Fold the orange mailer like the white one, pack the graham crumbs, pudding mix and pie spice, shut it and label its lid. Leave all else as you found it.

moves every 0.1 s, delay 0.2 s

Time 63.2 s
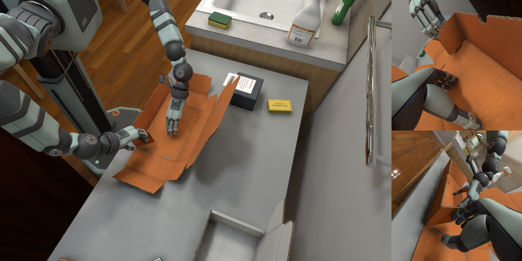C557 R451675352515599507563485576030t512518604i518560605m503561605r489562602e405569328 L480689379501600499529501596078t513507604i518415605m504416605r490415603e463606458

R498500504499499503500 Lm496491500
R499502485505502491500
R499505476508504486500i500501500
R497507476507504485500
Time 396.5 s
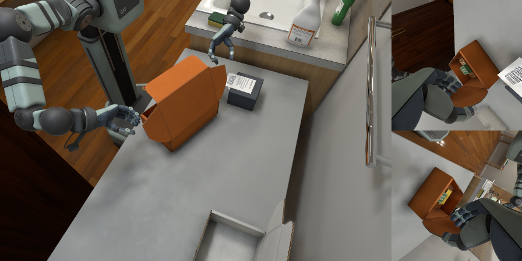C557 R455648348586549483507523597024t513521604i518558605m503558605r490558602e387590382 L526648422520549415597477509041t512488604i517434605m504433606r490433602e502594506

hold
hold
R508502494t500497500i500502500m500503500r499503500 L503502492t500498501i500501501m500502500r500502500
R516503488t500494500i500506500m500506500r499506500 L506503484500501501500t500496500i500501500
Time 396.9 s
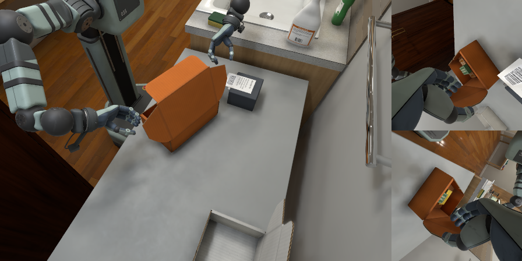C557 R455648348586549483507523597024t513521604i518558605m503558605r490558602e387590382 L526648422520549415597477510041t512488604i517434605m504433606r490433602e502594506

R518504492t500494500m500506500r500506500 L506504481t501491499i500505500m500503499
R518504500 L505503483t500499500i500501500m500501500
R517502509500500500500r500502500 L498502487500499500500t500502500
R514501515 L492501489
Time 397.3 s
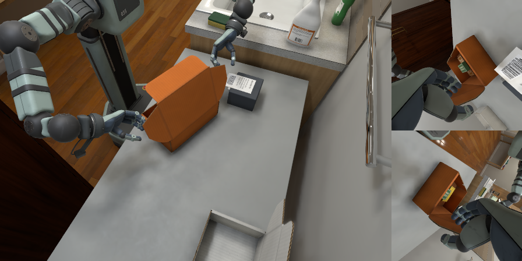C557 R463650344586549483507522597035t513516604i518564605m503564605r490564602e390596380 L529650413518549415597478508032t513482604i517437605m504436605r490435602e505609504

R507500511 L488501489500500500500
L487502490
L492502494
R499499502 L496500499
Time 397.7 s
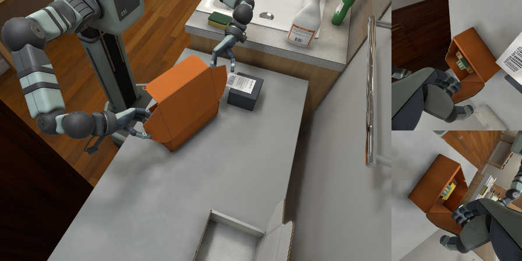C557 R467651347586549483507522597036t513515604i518564605m503564605r489565602e393594380 L525651408519550415597478509037t512485604i517436605m504436606r490435602e503611500

hold
hold
hold
hold
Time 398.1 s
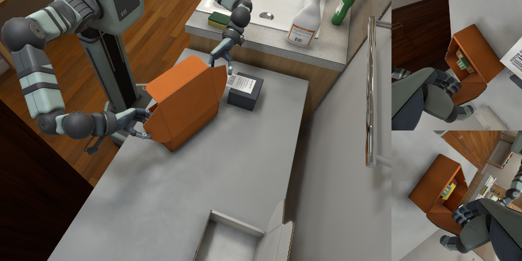C557 R467651347586549483507522597036t513515604i518564605m503564605r489565602e393593381 L525651407519550415597478509037t512485604i517436605m504436606r490435602e503611500

hold
R500499503
hold
hold
hold
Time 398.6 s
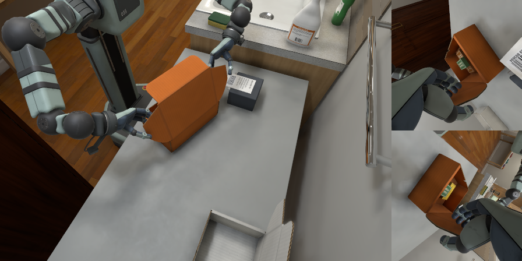C557 R467651348586549483507522597036t513515604i518564605m503564605r489565602e394593381 L525651407519550415597478509037t512485604i517436605m504436606r490435602e503611500

R500499502500500501500t500503500i500497500m500496500r500497500 Lt500497501i500504500m500504500r500503500
Rt500505500i500495500m500495500r500495500 L499499502t500496501i500505500m500506500r500505500
R500498502501500501500m500495500 L499498502501500501500t500495500i500505500r500505500
Rt500504500i500496500m500495500r500495500 L499498502t500494500i500505500m500506500r500505500
R500499501t500503500i500496500m500495500r500495500 L499499502t500494500i500506500m500506500r500505500
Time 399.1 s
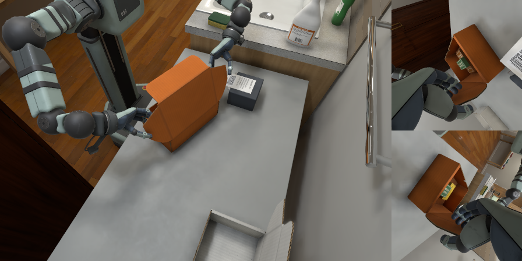C557 R467651348585550483506522597028t513519604i518560605m503560605r489561602e394593381 L525651407518550416597479509029t513482605i517440605m504441606r490440602e503612500

R499499502501501500500t500503500i500496500m500495500r500498500 L497499501500499501500t500495500i500506500m500506500r500505500
R497500506503506499500t500498500i500496500m500494500r500501500 L492500502499495503500t500497500i500506500m500506500r500505500
R495501510504511498500i500496500m500494500 L489501505498490504500t500500499i500506500m500506500r500499500
R494501513505513498500i500496500m500494500 L488501508498487505500i500506500m500506500e485454499
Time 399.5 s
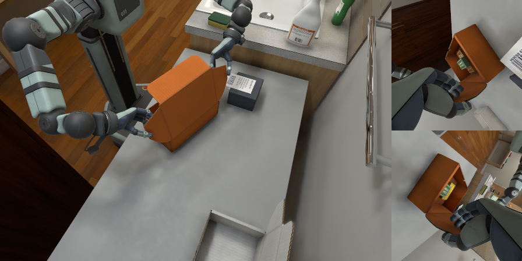C557 R467651348585551483508520598021t513521604i518556605m503554605r489558602e393592381 L525651407519551416598481510019t512478605i517446606m504447606r490444602e502609499

R495501514505514498500i500496500m500499499 L487501507497486505500i500506500m500506500
R498500514504515498500i500495500 L486501504497485505500i500506500m500501499
R499500515504515498500i500495500m500502500 L487500502498485505500t501494499i500505499m500502499e486475501
R501500516504514498500i500495500 L485500500499485505500t503480495i500507496m500504498r500502500e487479502
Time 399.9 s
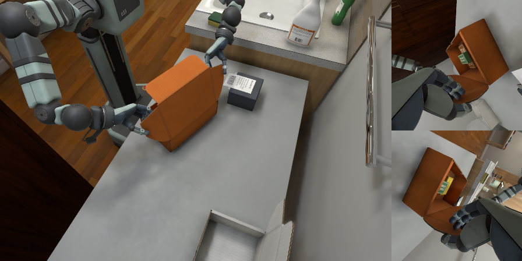C557 R465652352581550469529512595021t513517604i518551605m503549605r489560602e393582386 L520652409532549419595488530017t511483605i517453606m504453606r490443602e494590499

R503499516504514498500t499502500i500495500 L483499497499485505500t504469490i499512493m500507497r500503499e487482500
R505498516504515499500t499502500i500495500 L483498494499486504500t504465487i499512493m500509496r500504499e488485500
R507498514504515499500t500510499i499496498m500497499r500499500e515486511 L486498493499486503500t502476490m500511494r500504499e491488501
R509498514503514499500t502522495i499491495m500494497r500497499e518487511 L487498493499485503500i500512494m501511494e492491500
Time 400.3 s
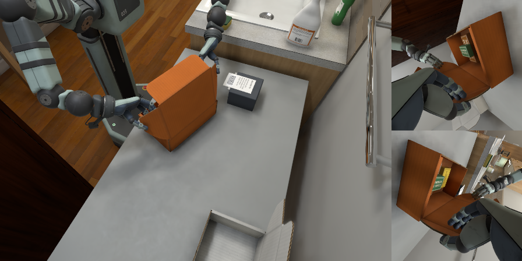C557 R466652357574550455550505587020t513515604i518545606m503551605r489560602e393575391 L515652408546551427586495551002t513472603i516461602m504454605r490445602e489581500

R511497514502513499500t503532489i499487492m501491496r500496499 L488496492498486503500t502478490i499514493m501510495r500502500e492493499
R512497513502513499500r500496499 L488496491499487503500i498515493m501508497r500502500e493496498
R511497511503513500500t502522491i499489495m500494498 L489496490500487502500t501477490i499517491e495498497
R508497507502509500500i500487494m500495499r500498500 L493496493500491501500e497500497
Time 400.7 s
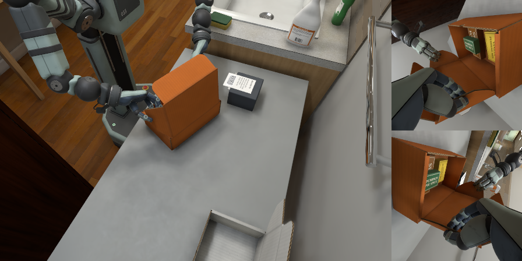C557 R469652362563551442567501574000t513528602i517538602m504544602r489557601e399569396 L510652405559552438573500569000t514470603i517460603m504459603r490448601e485578500

Rt503521491i499485494m500495499r500498500 L497498498t500477490i498518490m500505498r500502500
Rt503520492i499486494 L499499500499499501500t499480492i499517491m500504498
R500499502t502516494i499489495m500497499 Lt498486495i499514493m500502499r500501500
Rt502516494i499490495
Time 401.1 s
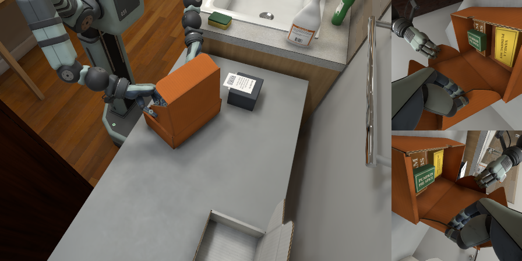C557 R472651364557553437575499566000t513528603i517538604m504542603r489554601e401567398 L508651403564553444565501576000t514470603i517460604m504460604r490451601e484577499

Rm500499500 Lr500501500
R502499501 L501499501t498484494 B499500499
R506499501499499500500 L504499501 B498501496
R509499501499498500500m500498499 L507499502500499500500 B496502493
